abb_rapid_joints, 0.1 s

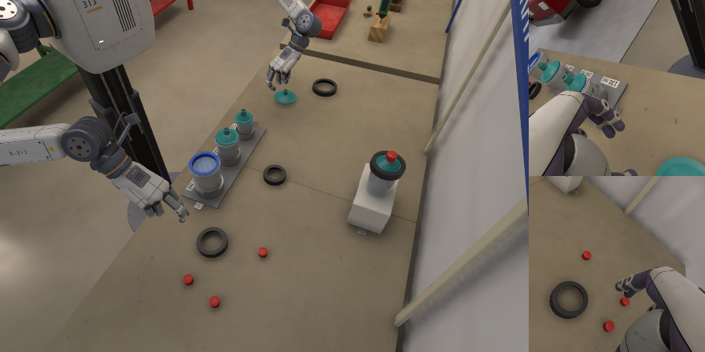R joints 63 59 -66 107 59 -62 32, 580 -250 1093, 0 0 -100, 96 29 0, 96, tips 15 -10 124, 24 104 125, 6 105 126, -9 40 66, -21 39 59. L joints 62 77 -81 91 122 -75 -101, 414 393 1007, 0 0 -100, 24 97 0, 45, tips 15 -16 124, 23 -77 126, 7 -77 125, -10 -40 66, -22 -39 59. Torso joints 849. Base. Camera 1038 -412 1731, -41 47 -78, 76 65 -1
T_ROB_R: MoveAbsJ [62.9,58.8,-66.1,106.9,58.5,-61.8,31.6], vmax, fine, tool0;
T_ROB_R: g_MoveTo 96.0;
T_ROB_R: Set_thumb [15.3,-10.5,123.6];
T_ROB_R: Set_index [23.6,104.4,124.8];
T_ROB_R: Set_middle [6.0,104.7,125.7];
T_ROB_R: Set_ring [-9.5,40.2,66.2];
T_ROB_R: Set_little [-21.4,39.3,59.2];
T_ROB_L: MoveAbsJ [61.5,76.8,-80.9,91.3,121.8,-74.7,-100.6], vmax, fine, tool0;
T_ROB_L: g_MoveTo 45.4;
T_ROB_L: Set_thumb [14.6,-16.5,124.3];
T_ROB_L: Set_index [23.2,-77.3,125.7];
T_ROB_L: Set_middle [6.5,-76.5,125.2];
T_ROB_L: Set_ring [-9.7,-40.4,66.0];
T_ROB_L: Set_little [-21.6,-39.2,59.4];
Set_torso [848.9];
Set_base [0.0,0.0,0.0];

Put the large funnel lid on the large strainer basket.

T_ROB_R: MoveAbsJ [62.9,58.7,-66.1,106.8,58.5,-61.8,31.6], vmax, fine, tool0;
T_ROB_R: Set_thumb [15.3,-10.9,123.8];
T_ROB_R: Set_index [23.3,105.1,124.8];
T_ROB_R: Set_middle [6.0,104.9,125.7];
T_ROB_R: Set_ring [-9.5,40.1,65.8];
T_ROB_R: Set_little [-21.2,39.3,59.1];
T_ROB_L: MoveAbsJ [59.1,78.0,-80.7,84.9,123.3,-76.7,-107.4], vmax, fine, tool0;
T_ROB_L: g_MoveTo 45.3;
T_ROB_L: Set_thumb [14.6,-15.8,124.3];
T_ROB_L: Set_index [23.0,-77.6,125.6];
T_ROB_L: Set_middle [6.6,-76.5,125.2];
T_ROB_L: Set_ring [-9.8,-40.4,66.0];
T_ROB_L: Set_little [-21.4,-39.3,59.4];
Set_base [0.0,0.1,0.0];
